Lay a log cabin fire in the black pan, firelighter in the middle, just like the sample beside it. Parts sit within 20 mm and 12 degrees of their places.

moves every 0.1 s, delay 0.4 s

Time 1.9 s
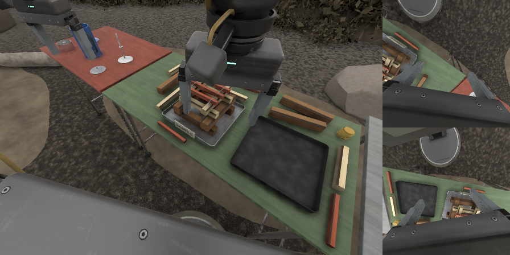C552 R519554297500600500403500524110e581472268 L422554354500600500403500524110e400483299

B500500572
B500500565
L501500500 B500500559
B500500553
L501500500 B500500543
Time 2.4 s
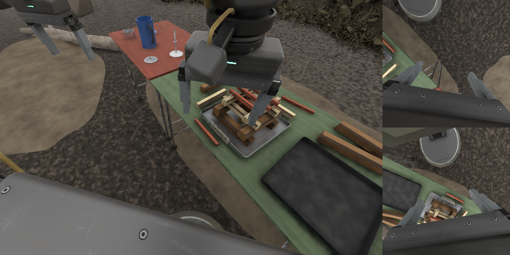C552 R519554297500600500403500524110e580472268 L422554354500600500403500524110e399483299

R501500500 B500500534
L502499501 B500500525
R502500500 L502499501 B500500516
L502500501 B501500506
L502500500 B509500501
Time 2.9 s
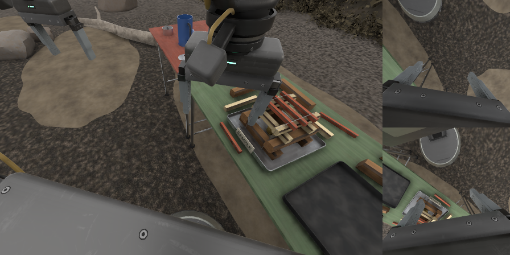C552 R519554297500600500403500524110e580472269 L422554354500600500403500524110e399483297

R501500500 B523500499
B538500499
B550500499
B557500499
B560500499
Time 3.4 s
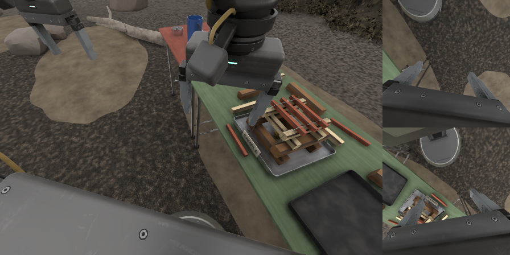C552 R519554297501600500403500524110e579472270 L423554355500600500403500524110e398483297

B558500499
B552500499
B543500499
B529500499
hold
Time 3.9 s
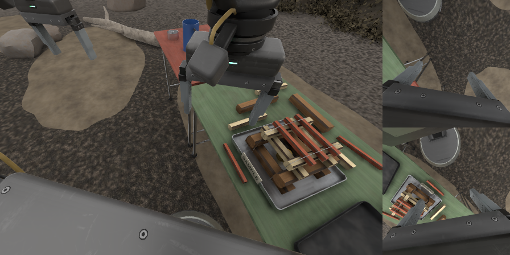C553 R519554297500600500403500524110e579472266 L422554354500600500403500524110e397483293

B502500496
B499500488
R500499497 B500500477
L502501503 B500500465
L503501504 B500500456
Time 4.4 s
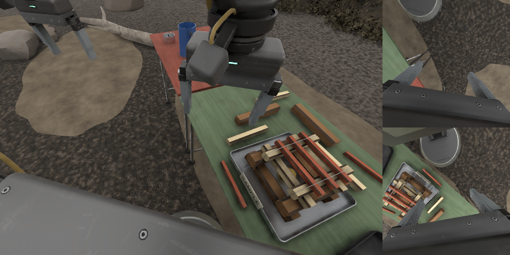C553 R519554296500600499403500524110e579472269 L422554354500600499403500524110e398483295

R502500500 B500500448
L501498498 B500500441
L501499499 B500500433
B500500428
B500500422
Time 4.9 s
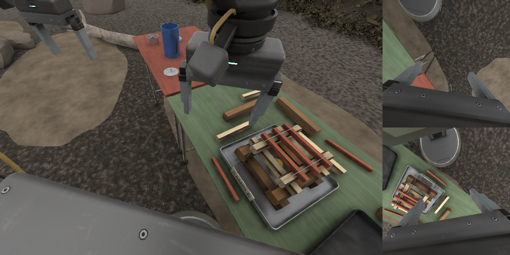C553 R519554296500600500403500524110e578472270 L423554354500600500403500524110e396483294

L501500500 B500500419
B500500418
B500500416
R501500499 B500500417
B500500419
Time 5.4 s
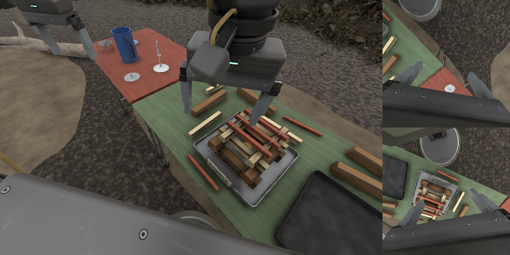C553 R519554296500600500403500524110e578472272 L423554355500600500403500524110e396483293

R500500500 B500500422
B500500425
B500500432
B500500438
B500500446
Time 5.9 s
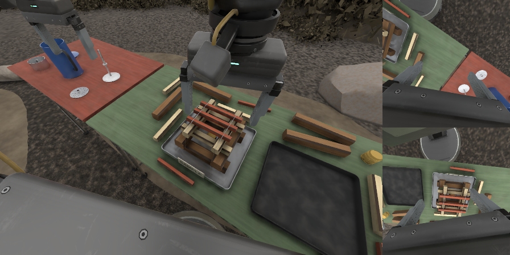C552 R520554296500600500403500524110e578472272 L423554355500600500403500524110e396483293

B500500454
L499500499 B500500464
B500500473
R499500500 L498500499 B500500484
R498500500 L498500499
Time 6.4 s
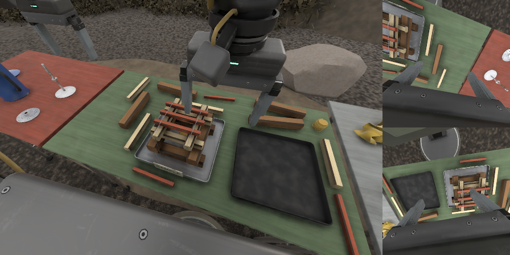C552 R519554296500600500403500524110e579472271 L423554355500600500403500524110e397483295

hold
hold
hold
hold
hold
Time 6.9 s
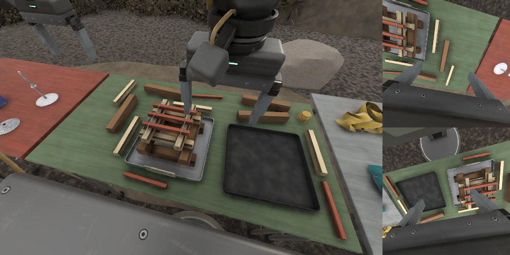C552 R519554297500600500403500524110e579472270 L422554355500600500403500524110e398483296

L499500500
L496499500501499499500
L494498499501498499500
L491497499502497498500
L487497499503496497500e489501488
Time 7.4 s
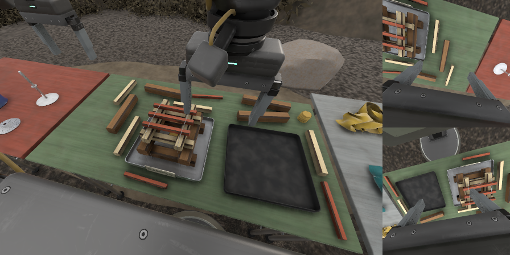C552 R519554297500600500403500524110e579472270 L422554355500600500403500524110e398483296

L484496498504495496500e486501485
L482496497504495496500e483503483
L480496497504494495500e480506483
L478498497505493494500e478508480
L476499496505492493500e475510478
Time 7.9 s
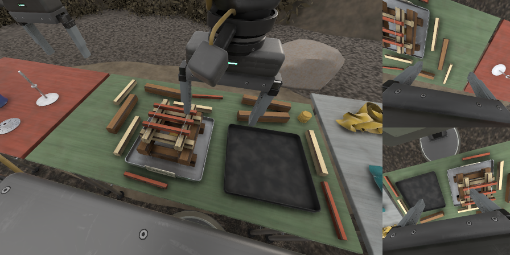C552 R519554297500600500403500524110e579472270 L418553354503600503402503519110e394484293

L476500495505492492500e474513477
L476502495506492491500e473516476
L477505496506492490500e472520476
L478508496506492489500e471524476
L480510497506492488500e471528478
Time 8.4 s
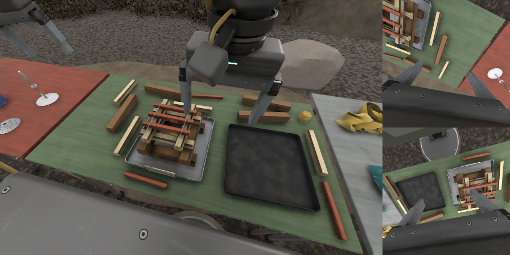C552 R519554297500600500403500524110e579472270 L407552352513598512401512508110e383487283

L484513499506493487500e472533480
L489515500505494486500e474536483
L494518502505495485500e475540486
L499519505505496485500e477542490
L504521507505497485500e480543494
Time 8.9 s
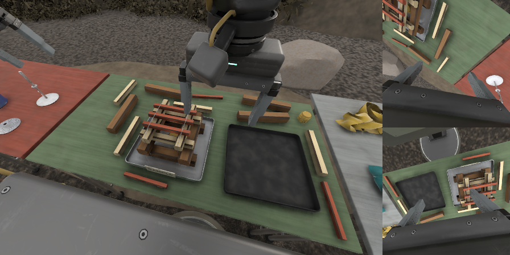C552 R519554297500600500403500524110e579472270 L396555351529592526405531496110e369499271

L509522509504498486500e483545499
L514522510503499487500e487545505
L519523511502500488500e490544509
L523524512501502489500e494539514
L526523513501503491500e497537518
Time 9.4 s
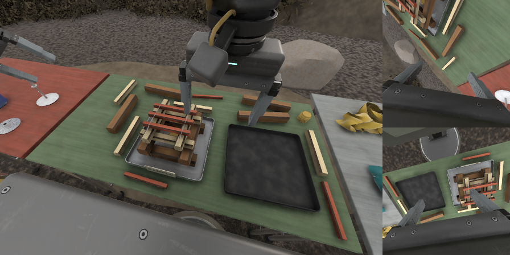C552 R519554297500600500403500524110e580472270 L395565353550579536417556493110e356519265

L530523513500504494500e499533522
L534520513500505495500e502529526
L538517514501507497500e506525529
L541513514501508498500e509521531
L544510513501508500500e511515534
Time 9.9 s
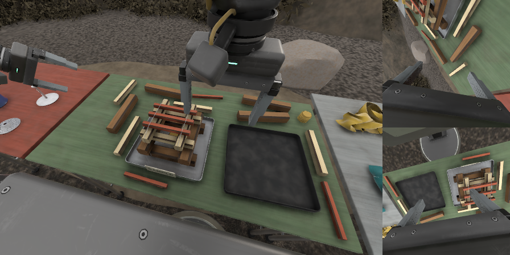C552 R519554297500600500403500524110e580472270 L405577359565567537429571497110e352540270

L545505513502508501500e513507534
L544502511503509503500e514500533
L542500510504509504500e516496532
L540496509504509506500e517491533
L537494507504509507500e520485531
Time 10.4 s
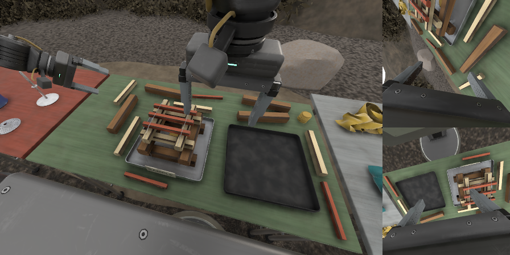C552 R519555297500600500403500524110e580473270 L426585366572564529432573507110e356553286

L533493507505508509500e520478528
L528493506505507510500e517475523
L521493504505506511500e518475520
L514494503504504512500e517473516
L505496502504503513500e515469510
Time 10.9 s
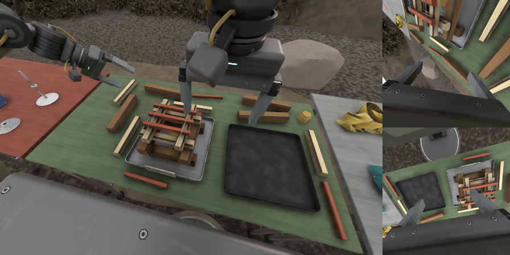C552 R519554297500600500403500524110e579472270 L447583371569569521428566523110e364549303

L498498500503502514500e514469507
L490499499502500515500e512472504
L484500498501499515500e511472501
L479500498500498515500e510471498
L475499498499496515500e509474497
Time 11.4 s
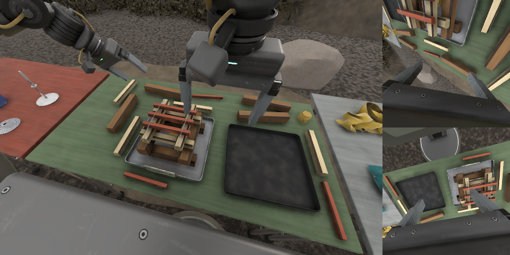C552 R519554297500600500403500524110e579472270 L454581373557579522419549533110e373535312

L474498497499496514500e507477496
L473497496500496513500e505479494
L474496496500496512500e505480493
L475495496500495510500e504483493
L477495497500496509500e504484494
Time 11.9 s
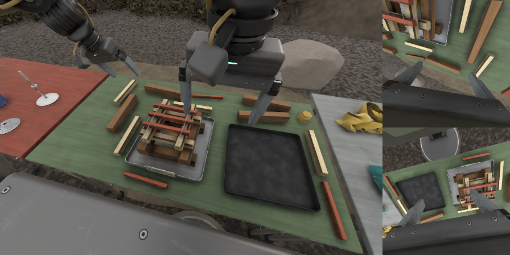C552 R519554297500600500403500524110e579472270 L444580372532592524408524531110e378521312

L480495497500496508500e503487494
L483496497499497506500e503489495
L487496497499497505500
L490496498500498504500
L495498499
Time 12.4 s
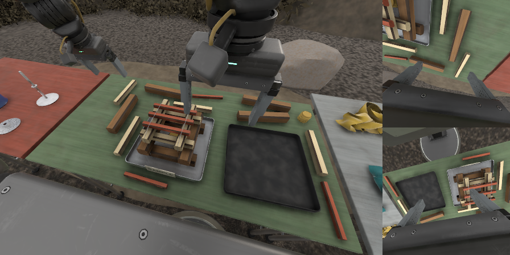C552 R519554297500600500403500524110e579472270 L431579370513596525403507524110e380512309

hold
L499500500
hold
hold
hold
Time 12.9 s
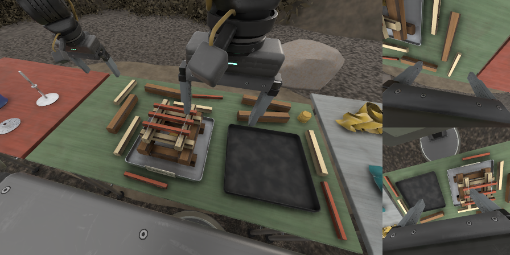C552 R519554297500600500403500524110e579472270 L426577369506597525402500520110e381509307

hold
hold
L501500500
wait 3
R506504503500503500460 L500509500500500501460
R514508507500507500460 L500521500500500501460
R527516515500513500460 L501542500500500500460e495517507
R538522522500519500460 L501558500500500500468e493530512
R545525526500523500471 L500566500e492539515
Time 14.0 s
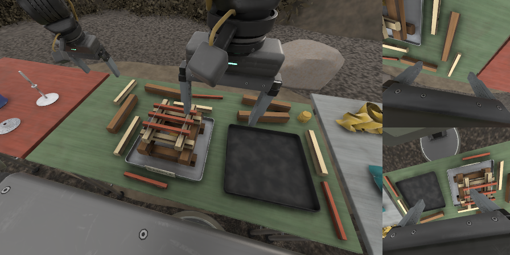C552 R519554297500600500403500524110e579472270 L426577369506597525402500520110e381509307

R549526528500525500500 L500566500e492545515
R551526529500525500500 L500551499e494535510
R552526528500525500500 L500533499e497524506
R552525528501526500500 L501514499e499512503
R552524528501526500500
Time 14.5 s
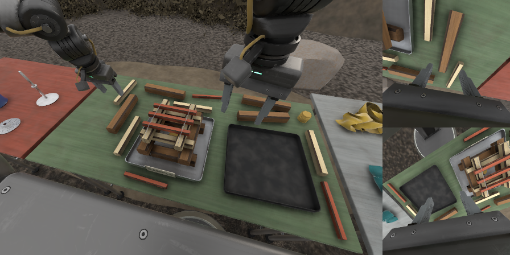C552 R536564306500600500414500551065e590478275 L426602369504597525402499520064e379520312

R551524528500526500500
R551525528500525499500
R551524529500525499500
R551524529501526499500
R551523529501526500500 L500500500
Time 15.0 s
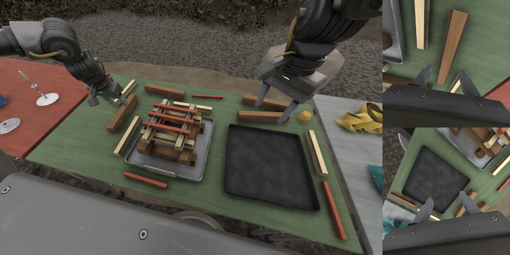C552 R560576319499600500442500581065e607488280 L426614369505597525402499520064e377531315

R551524529501525500500
R551524530501526499500
R550524529500526499500
R551524530500526500500
R551525529501525500500e506532515
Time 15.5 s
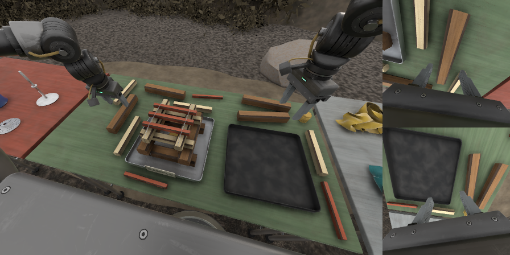C552 R586588334500600499484500599065e619500283 L426614369505597525402499520064e377531315

R550526529501525499500
R549526528501525499500
R546526528501524499500
R542525525501521500500
R530520520501515500500
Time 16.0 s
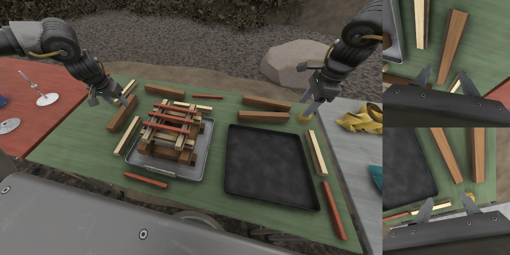C552 R615602350500600499534501594065e623515289 L426614369505597525402499520064e377531315

R519513513501510500500
R507505508
R502500503
hold
hold
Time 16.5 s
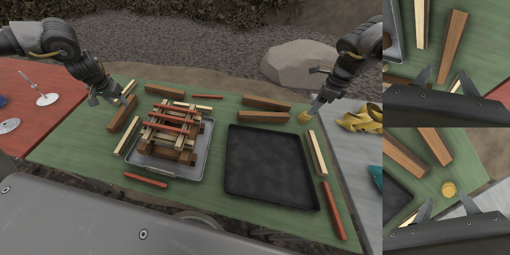C552 R635615361500600499565501576065e617532300 L426614369505597525402499520064e377531315

hold
R500509500
R499518500
R499528499e503521502
R499530500
R499526499
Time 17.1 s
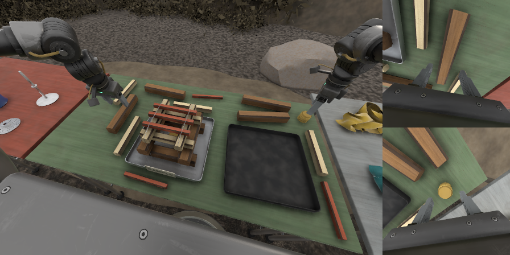C552 R636615362500600500566500575065e615535302 L426614369505597525402499520064e377531315

R499516500500500500473
R500508500
hold
R500501500
hold
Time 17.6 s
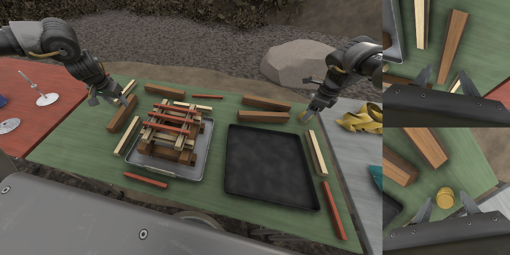C552 R636627362500600500566500575065e616544303 L426614369505597525402499520064e377531315

hold
R500500500500500500495
hold
hold
R500491500
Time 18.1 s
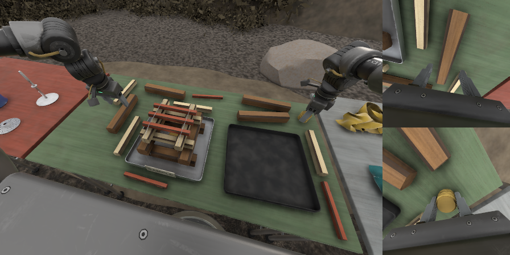C552 R636630362500600500566500575042e616545303 L426614369505597525402499520064e377531315

R498481498
R490471491
R480468482
R467472470
R456480461
R450489456e527481472
R447496453e518483478
R445503452
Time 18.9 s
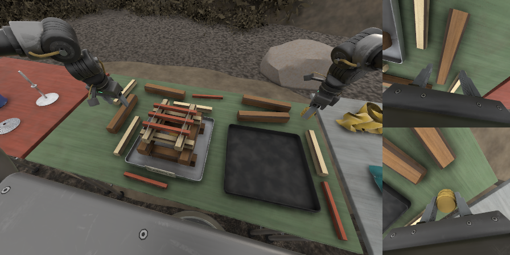C552 R633622360500600500566500575041e622536298 L426614369505597525402500520064e377531315

R445506452
R446508452
R447511453
R448513455e487503513
R451515457
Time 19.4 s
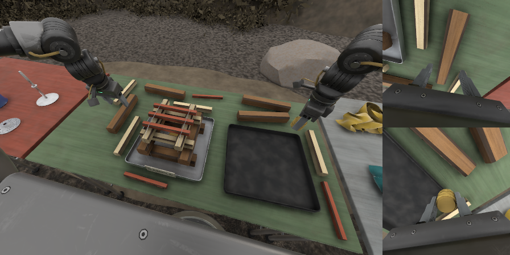C552 R607615337501600501566499575041e634526285 L426614369505597525402500520064e377531315

R463514467
R476512478
R488507489
hold
hold
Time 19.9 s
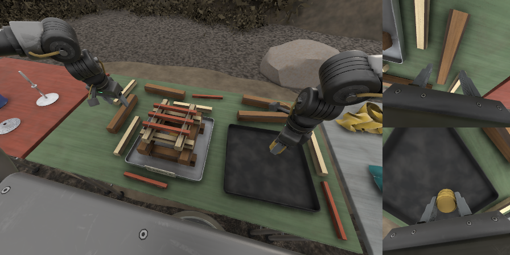C552 R581620314500600501566499575041e631527289 L426614369505597525402499520064e377531315

hold
R500505500 L500508500
R500510500 L500518500
R500512500 L500528501e499521505
R500511501 L500532501e500523506
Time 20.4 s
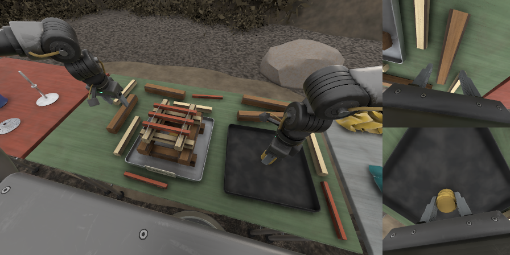C552 R575623308500600500566500575041e628529292 L426614369505597525402499520064e377531315

R500509500 L500528500e500516504
R500506500500500500513 L500518499500500500464
L500509499
R501501500 L500504500
hold
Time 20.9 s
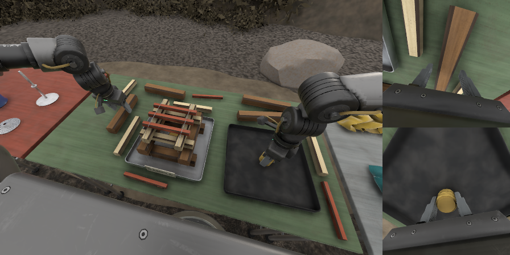C552 R575628308500600500566500575041e628533293 L426626369505597525402499520064e377538317

L500501500
hold
hold
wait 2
R500491500 L502492499
R500481501500501500500 L505482497500501500500
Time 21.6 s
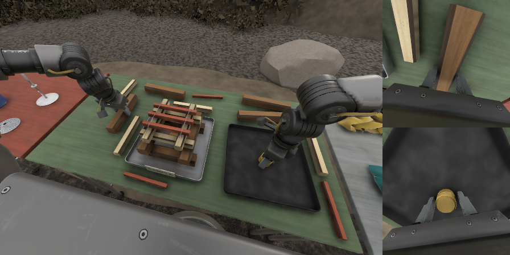C552 R575629309500600500566500575054e628534294 L426629369505597525402499520040e378540318

R501465504500506500500 L512463494500504500500
R502455508500513500510e499465488 L518447490500506500500
R504458516500523500500e496467490 L526439486500508500500
R505469523500531500500e493469492 L533439482500510500500
R506481527499535500500e491480497 L541445479500512500500e519458501
R507489528500535500500e492491501 L546452476500514500500e524456501
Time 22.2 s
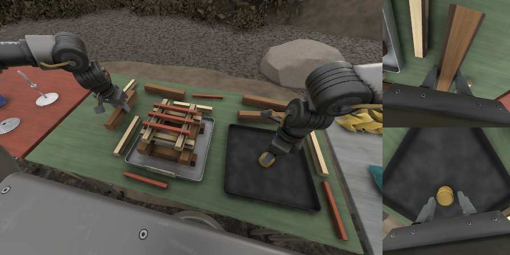C553 R575621309500600500569500573054e629528291 L429623368505597525403500523040e378537317

R507494527500536500500 L552459473500516500500e528459503
R508497526500536500500 L556464470500517500500e532465506
R507499527500536500500 L558471468500518500500e536469508
R506500527500536499500e490501508 L560476468499519500500e539472509
R506502527500536499500e487498509 L561481467499519500500e544474510
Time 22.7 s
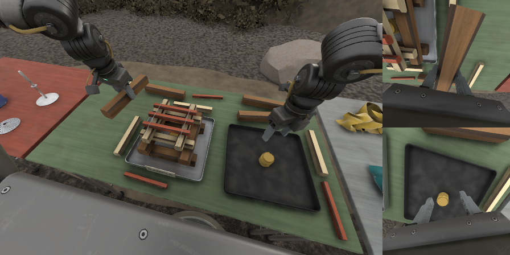C552 R578607322500600500597500523064e626516288 L448593357511597524410499543040e385518317

R506502527501536500500e488501509 L562484466500519499500e547476509
R507504527501536500500 L563488465500520499500e550482511
R507505527500536500500 L564491465500520500500e554488512
R507506527500536500500 L564495465499519500500e557490510
R506507528500536500500 L564499465499519499500e560491506
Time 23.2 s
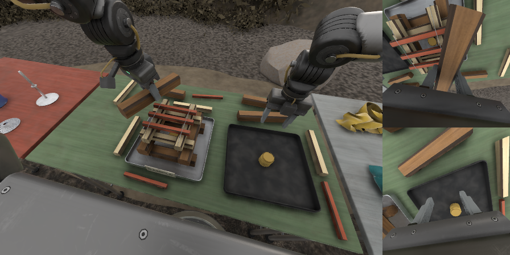C552 R581607336500600499591500459064e621517292 L478580342517597519427499568040e404503321

R506508527500536499500e485510513 L563502465500520499500e561494504
R506508526500535499500e482507513 L562505465500520499500e562498502
R506509525501534500500e483510512 L561510465500519500500e564502500
R506510524501531500500 L561514466500519499500e564507497
R504510518500524500500 L561519467500519499500e564512496
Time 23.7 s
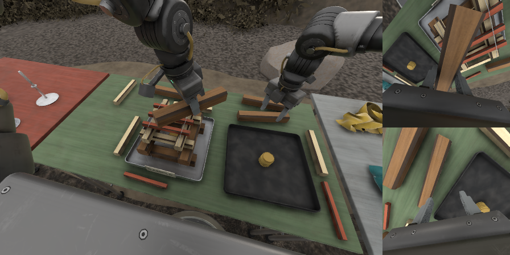C552 R585610350499600499548500412064e615522298 L510578324522597512454500589040e432495326

R503507511500515500500 L558524468500518499500e563516493
R501503505501507499500 L555530469500517500500e561522492
L552537470500517500500e559528491
R499499500500500500500 L547545473500515499500e555533491
L541551477500513499500e550537491
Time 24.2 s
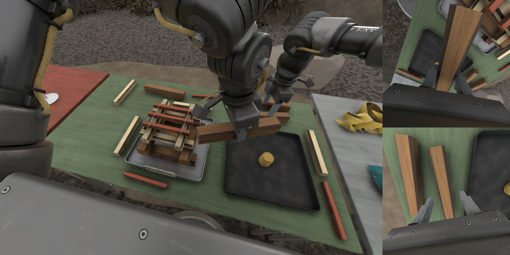C552 R587615361499600499498499400064e606528304 L541585307525597504486499599040e464497325

L534555481500510499500e544541492
L527553486500508499500e536539492
L518541490500506499500e525532494
L511527494500504499500e515521496
L504513498e507511498
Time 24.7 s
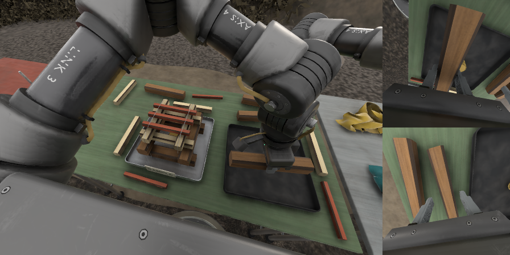C552 R587615362500600500494500400064e605529305 L565607294525597497513500599040e494512321

L501504500e502504500
hold
hold
hold
hold
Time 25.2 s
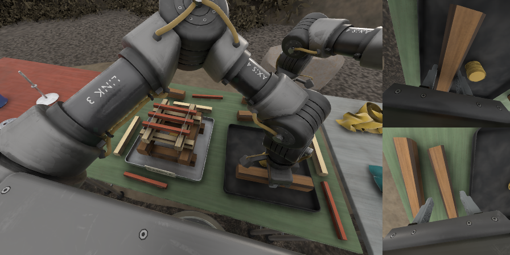C552 R587615362500600500494500400064e605529305 L572623290525597495520500598040e506525318

hold
L499499499
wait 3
R500509500 L499504500
R500518500 L499509500
R501528500 L500511500
R501532500 L500510500e502511502
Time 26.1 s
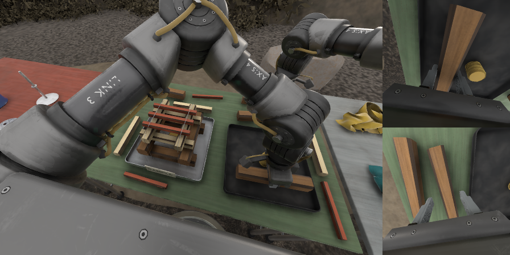C552 R587615362500600500494500400064e605529305 L572623290526597495520500598040e505526318

R500528500 L500508500e502511502
R500518500501500500464 L500506500500500500514e501509502
R500509500 L499503500e501505501
R500504499 Le500503501
R500501500
